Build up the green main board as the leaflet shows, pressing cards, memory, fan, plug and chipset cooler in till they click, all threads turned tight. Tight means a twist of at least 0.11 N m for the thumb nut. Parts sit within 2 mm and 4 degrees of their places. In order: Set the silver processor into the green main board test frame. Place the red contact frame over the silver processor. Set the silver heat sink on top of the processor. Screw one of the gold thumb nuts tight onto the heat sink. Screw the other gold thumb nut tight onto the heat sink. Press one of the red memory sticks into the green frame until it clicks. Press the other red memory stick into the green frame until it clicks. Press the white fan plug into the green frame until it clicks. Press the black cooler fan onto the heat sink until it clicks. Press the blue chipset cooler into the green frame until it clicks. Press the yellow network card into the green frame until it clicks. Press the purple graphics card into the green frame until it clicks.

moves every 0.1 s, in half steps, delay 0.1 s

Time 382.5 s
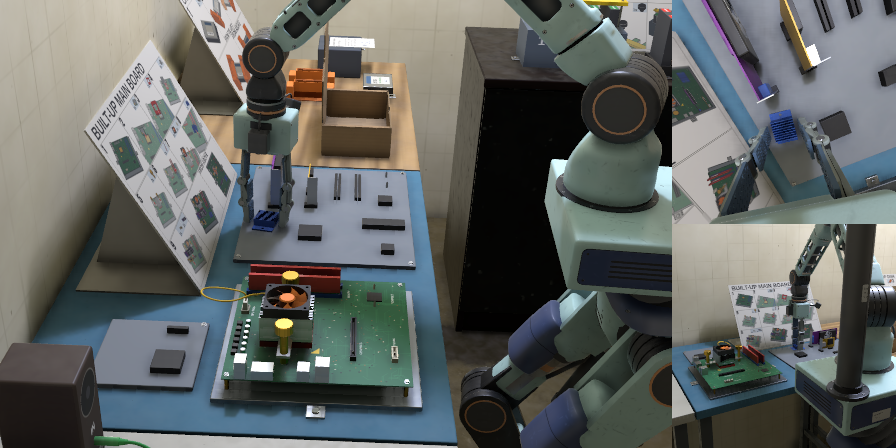C529 R474674578500600500598500479045e540545568

R500500500500500500461
R500500500
hold
hold
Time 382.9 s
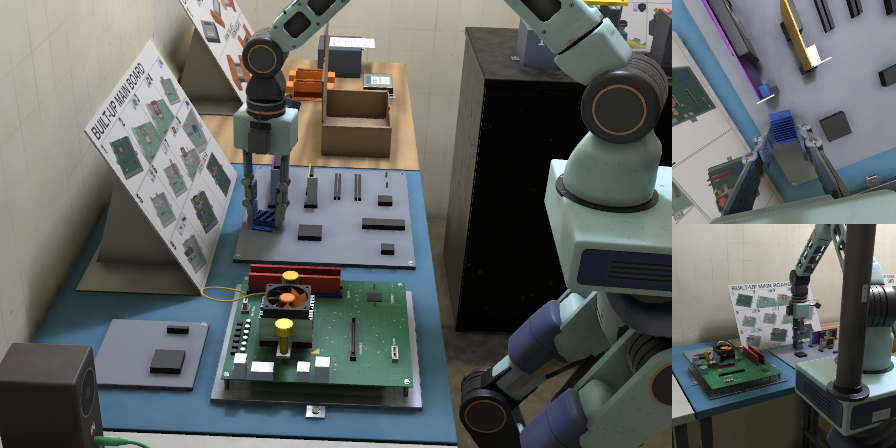C529 R474674578500600500598500479035e540545568

hold
R501486498
R503472495
R516460477
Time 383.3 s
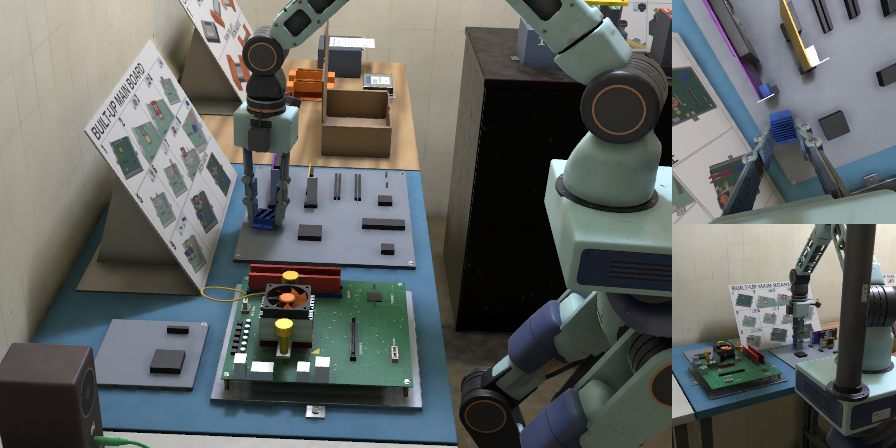C529 R475671578500600500598500479034e542543568

R532454454501498498500
R545456436501494498500
R552464424498492499500
R555472419498492499500
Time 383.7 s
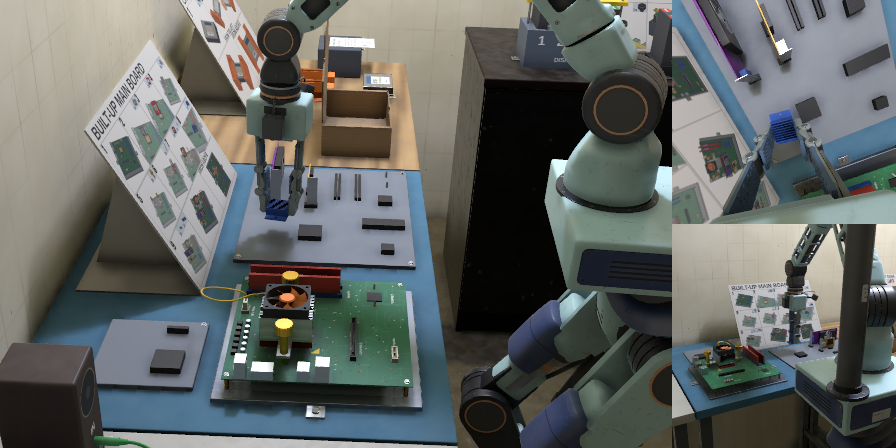C529 R482663567500600501598500481034e548536563

R558476418499492497500
R558480418499492497500
R556484417498492499500
R557488415498492499500
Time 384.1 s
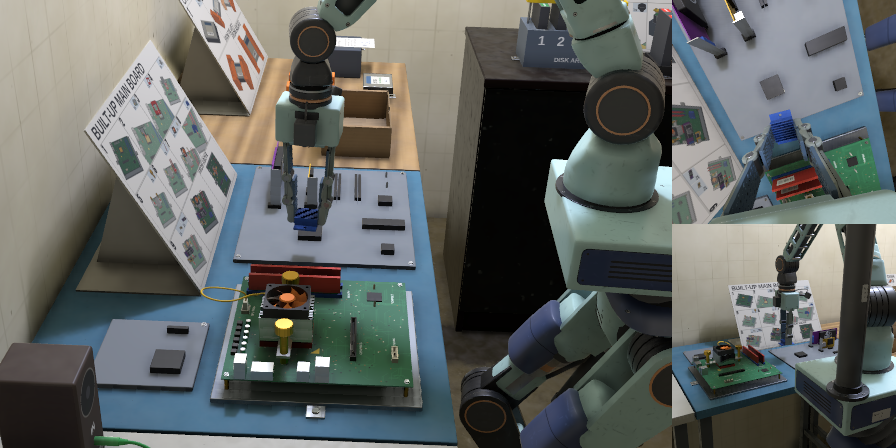C529 R494657550500600500599500487034e557527554

R557492415500492500500
R557496415500492500500
R559498416499492497500
R555506419499492497500
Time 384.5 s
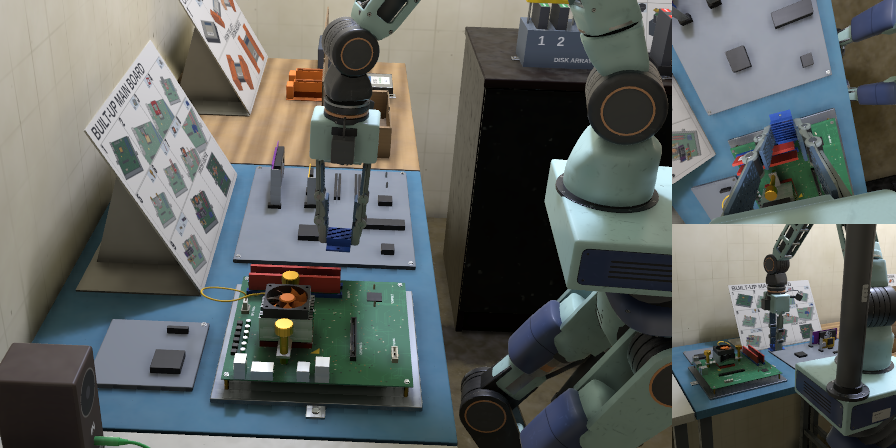C529 R508656529500600501600500494034e567521545

R553514422498494499500
R541524438498496499500
R530532457498498499500
R514534480
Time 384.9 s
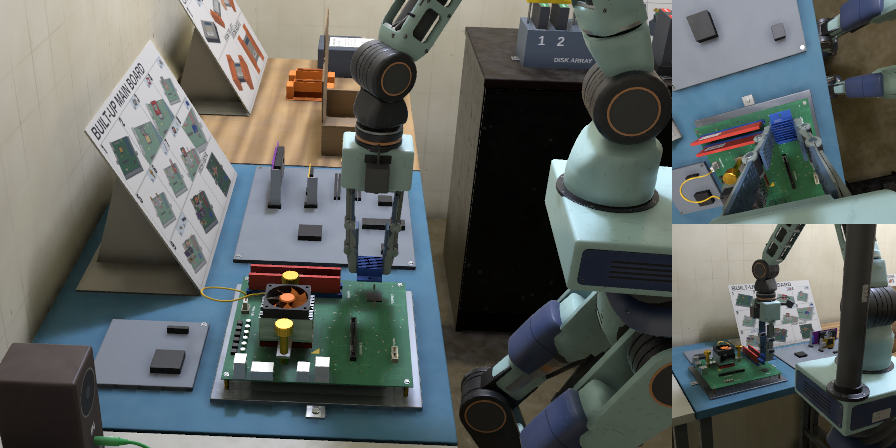C529 R517659517500600501600500497034e568520540

R504530493
R500516500
hold
hold
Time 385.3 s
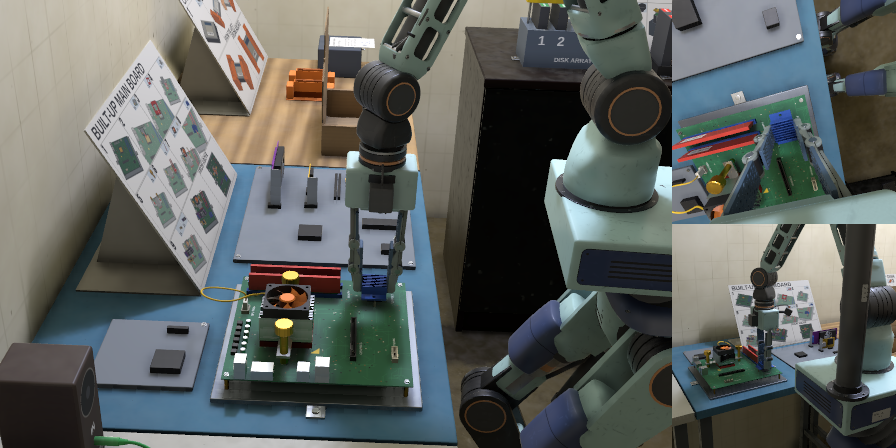C529 R518664515501600500600499497034e563522539

R500500500
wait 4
R501502498
R502504497
R502504497500498500500
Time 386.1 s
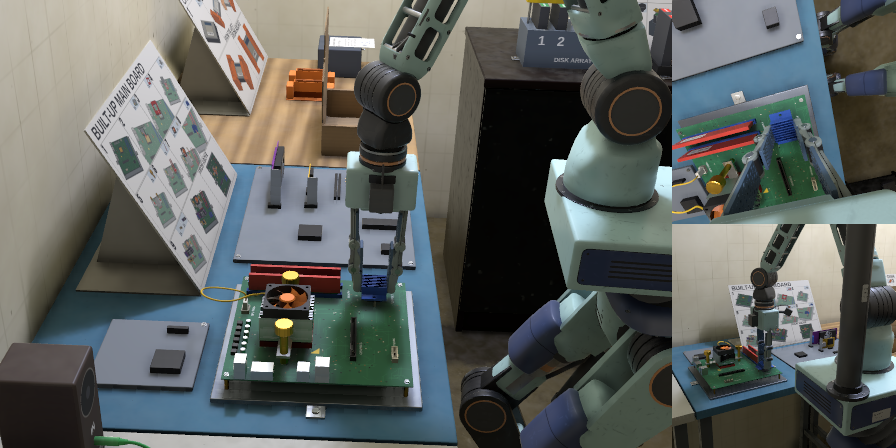C529 R518665515500600500600500497034e563522539

R501506498
R500508500
R500510500
R498510499
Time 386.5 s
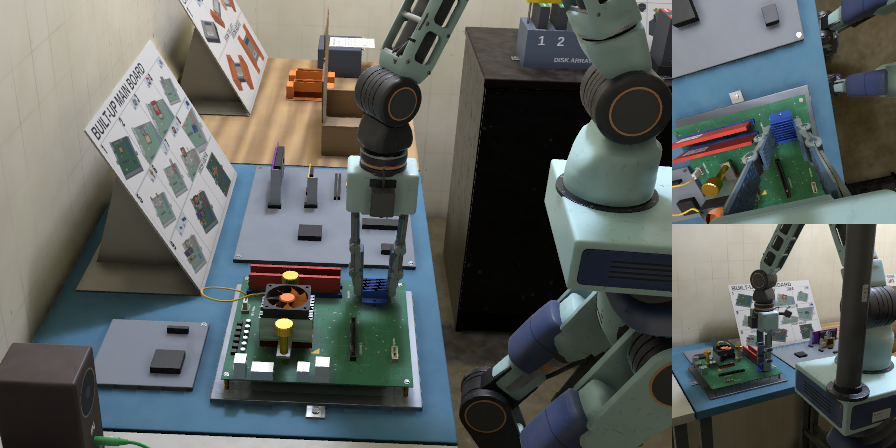C529 R519666515501600500600499498034e562523539

R498510499
R498512499
R498516499
R498520499
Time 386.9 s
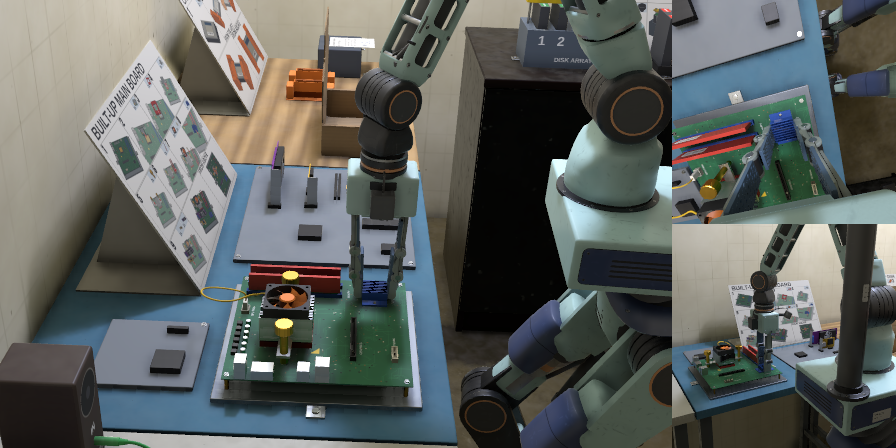C529 R519667515500600500600500498034e561523538

R499524497
R499528497
R499532497
R498502499
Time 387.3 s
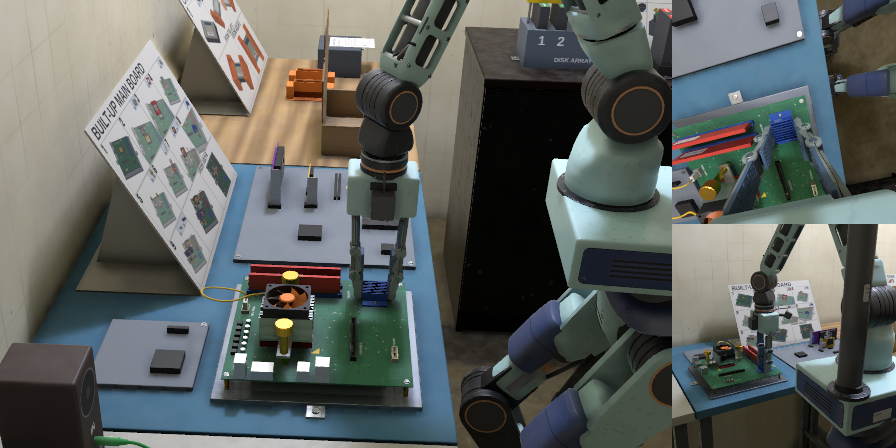C529 R519667515500600500600500498034e561524538

hold
hold
hold
hold
